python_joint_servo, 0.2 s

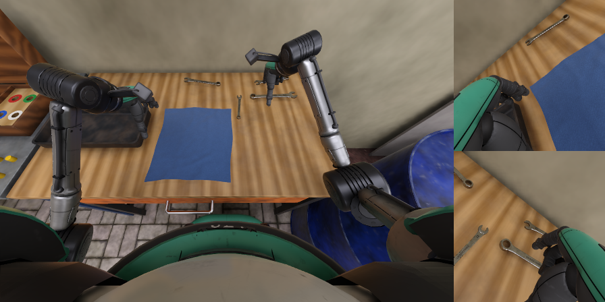R joints 38 16 -22 102 12 -90 24, 578 -146 906, 0 0 -100, 100 0 0, 71, tips 15 -12 123, 15 104 124, 6 44 75, -10 40 69, -21 38 62. L joints 11 27 -1 137 22 -101 20, 426 233 930, 0 0 -100, -100 0 0, 96, tips 15 12 123, 21 -106 124, 4 -106 125, -13 -107 122, -28 -104 102. Torso joints 250. Base. Head 0 54. Camera 121 0 1284, 48 0 -88, 0 -100 0
right.servo_j([0.670, 0.271, -0.384, 1.772, 0.213, -1.579, 0.419])
right.gripper.move(0.071)
right.move_thumb(0.015, -0.012, 0.123)
right.move_index(0.015, 0.104, 0.124)
right.move_middle(0.006, 0.044, 0.075)
right.move_ring(-0.010, 0.040, 0.069)
right.move_little(-0.021, 0.038, 0.062)
left.servo_j([0.198, 0.467, -0.019, 2.399, 0.385, -1.760, 0.356])
left.gripper.move(0.096)
left.move_thumb(0.015, 0.012, 0.123)
left.move_index(0.021, -0.106, 0.124)
left.move_middle(0.004, -0.106, 0.125)
left.move_ring(-0.013, -0.107, 0.122)
left.move_little(-0.028, -0.104, 0.102)
torso.move(0.250)
base.move(0.000, 0.000, 0.000)
head.move(-0.001, 0.951)

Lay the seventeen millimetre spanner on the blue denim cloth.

right.servo_j([0.682, 0.274, -0.377, 1.746, 0.222, -1.566, 0.407])
right.gripper.move(0.053)
right.move_thumb(0.015, 0.000, 0.124)
right.move_index(0.015, 0.088, 0.122)
right.move_middle(0.006, 0.043, 0.074)
right.move_ring(-0.010, 0.041, 0.066)
right.move_little(-0.021, 0.040, 0.060)
